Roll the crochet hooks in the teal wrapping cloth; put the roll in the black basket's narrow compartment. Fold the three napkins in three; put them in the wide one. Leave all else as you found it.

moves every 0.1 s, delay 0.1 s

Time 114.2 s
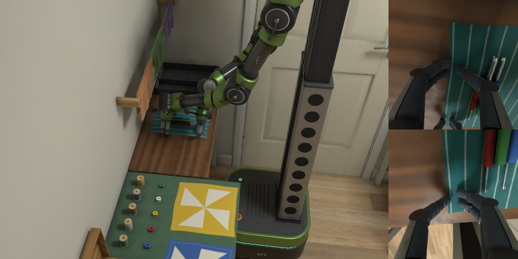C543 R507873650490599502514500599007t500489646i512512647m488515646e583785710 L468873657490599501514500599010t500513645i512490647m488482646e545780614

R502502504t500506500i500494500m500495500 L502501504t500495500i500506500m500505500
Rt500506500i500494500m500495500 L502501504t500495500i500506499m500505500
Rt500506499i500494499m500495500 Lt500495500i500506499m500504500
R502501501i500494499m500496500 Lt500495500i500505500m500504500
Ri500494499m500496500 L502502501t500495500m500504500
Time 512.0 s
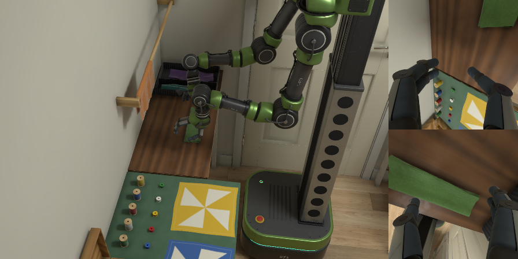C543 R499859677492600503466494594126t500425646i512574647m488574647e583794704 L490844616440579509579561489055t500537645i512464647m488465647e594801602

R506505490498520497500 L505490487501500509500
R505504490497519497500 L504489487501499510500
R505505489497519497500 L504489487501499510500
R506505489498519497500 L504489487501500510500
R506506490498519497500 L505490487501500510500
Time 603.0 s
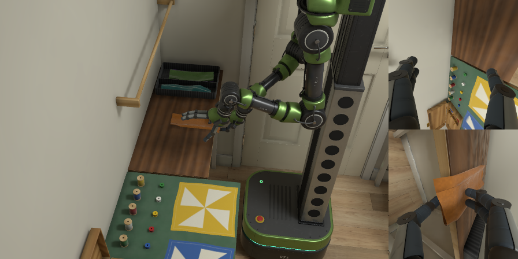C543 R526878670416553511448415507044t500469646i512530646m488530647e627801715 L503824605422561511561579491126t500575645i512426647m488426646e618800600

R503494500
R503493500
R503492500
R503491499
R503490499
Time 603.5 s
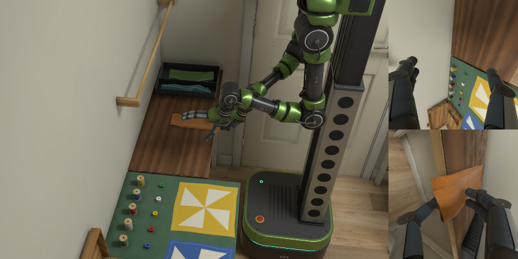C543 R527876670416553511448415507044t500469646i512530646m488530647e628801716 L503824605422561511561579491126t500575645i512426647m488426646e618800600

R503491500
R502490500
R502491500
hold
hold
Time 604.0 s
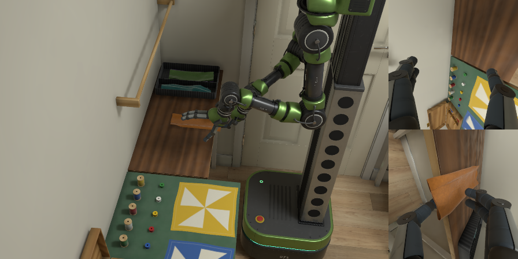C543 R528872670416553511448415507044t500469646i512530646m488530647e629801717 L503824605422561511561579491126t500575645i512426647m488426646e618800600

hold
R501499500
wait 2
R501500500t500505500i500496500m500495500
R502501500
R503502500t500505500i500496501m500495500
R503502500t500505500i500496501m500495500
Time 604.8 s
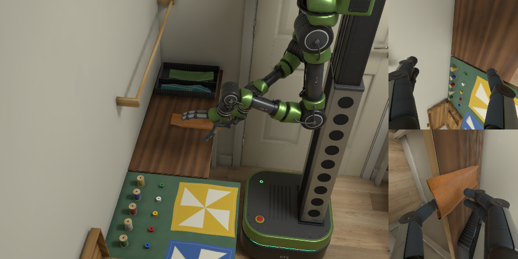C543 R528872670416553511448415507035t500473646i512527646m488526647e629801717 L503824605422561511561579491126t500575645i512426647m488426646e618800600

R503502500t500505500i500495500m500495500
R503502500t500505500i500494500m500495500
R503502500t500505500i500494500m500495500
R503501500t500505500i500495500m500495500
R503501500t500505500i500494500m500495500
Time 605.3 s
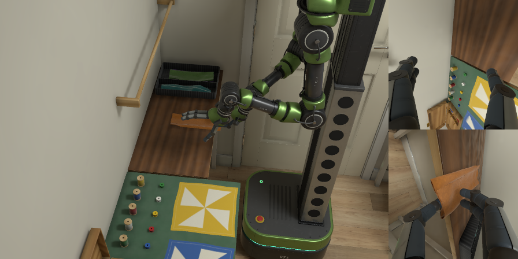C543 R529873670416553511448415507021t500481646i512519647m488519647e629801718 L503824605422561511561579491126t500575645i512426647m488426646e618800600

R503501500t500505500i500494500m500495500
R503502499t500505500i500494500m500495500
R503502499t500505500i500494500m500495500
R503502500t500505500i500494500m500495500
R503502500t500505500i500494500m500495500
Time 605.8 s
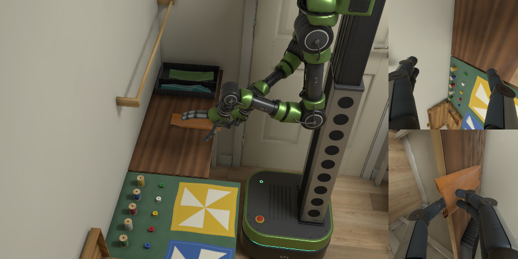C543 R530874670416553511448415507005t500489646i512511647m488512647e629801718 L503824605422561511561579491126t500575645i512426647m488426646e618800600

R503502500t500505500i500494500m500495500
R503501500t500505500i500494500m500494500
R503501500t500506500i500493500m500494500
Rt500505499i500492499m500493499
Rt500504498i500495498
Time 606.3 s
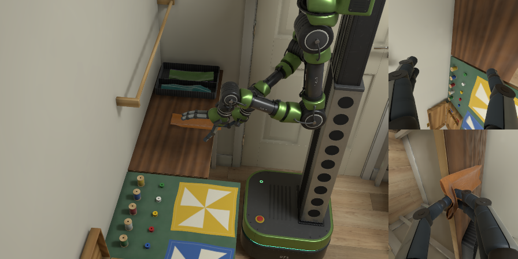C543 R531875670416552511448415507000t500491648i512507649m488507648e629801718 L503824605422561511561579491126t500575645i512426647m488426646e618800600

R501500500t500510496i500490496m500492497
Rt500516493i500487494m500489495
Rt500519491i500484492m500486493
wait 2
Ri500485493
R500498500
R499494500500500499500
R497487501500500498500
R494479501500500498500
R491473502500500498500
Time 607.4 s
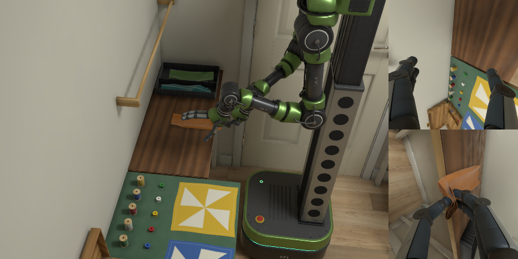C543 R530872670417554511447416507000t500491647i512506648m488507648e630801718 L503824605422561511561579491126t500575645i512426647m488426646e618800600

R487469502500500498500
R484467502500500498500
R482466503
R481466503500500499500
R481466504500501499500
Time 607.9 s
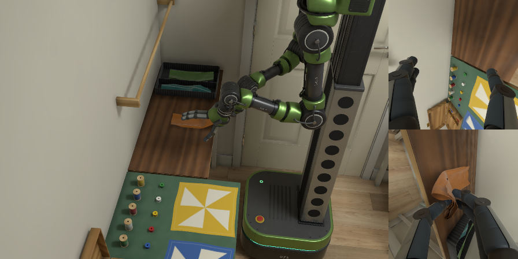C543 R523859671418556511444417507000t500491647i512506648m488507648e629801716 L503824605422561511561579491126t500575645i512426647m488426646e618800600

R480467504
R480467504
R479467504500500500500
R479467504
R479467505
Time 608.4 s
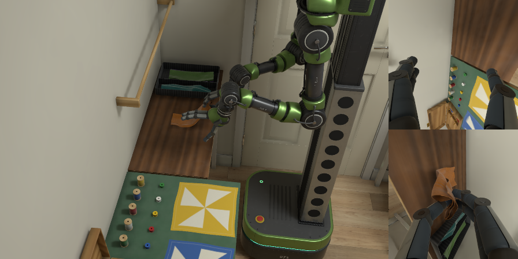C543 R515845672419557511444418508000t500491647i512506648m488507648e624801712 L503824605422561511561579491126t500575645i512426647m488426646e618800600

R479467505
R479467506
R480468507
R480468508
R480468509
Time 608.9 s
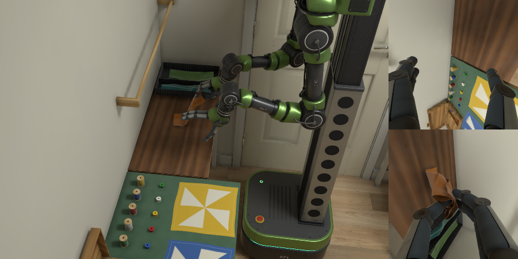C543 R506832675419557511443418508000t500491647i512506648m488507648e617802709 L503824605422561511561579491126t500575645i512426647m488426646e618800600

R480468510501501501500
R481468511
R481468512501500502500
R481469513500500502500
R482470515500500502500
